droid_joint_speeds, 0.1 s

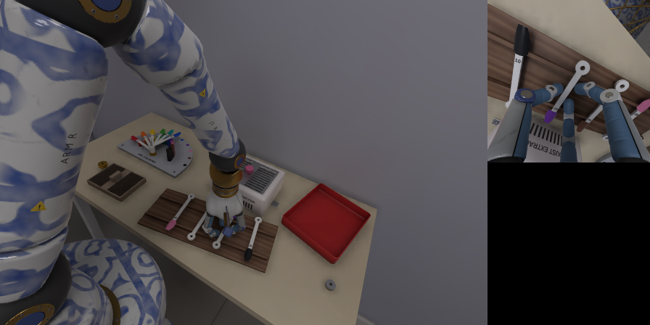R joints -5 23 -1 129 1 28 -111, 410 20 777, 0 0 -100, -40 92 0, 22, tips 0 -19 147, 16 10 147, -16 9 147. Torso joints 441. Base. Camera 150 -260 1323, 57 52 -64, 72 -69 9

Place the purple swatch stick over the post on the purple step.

[0.00, 0.00, 0.00, 0.00, 0.00, -0.01, 0.00, 0.86, 0.000, 0.013, -0.005, -0.011, -0.007, -0.007, 0.013, -0.012, 0.005, 0.000, 0.000, 0.000, 0.00]
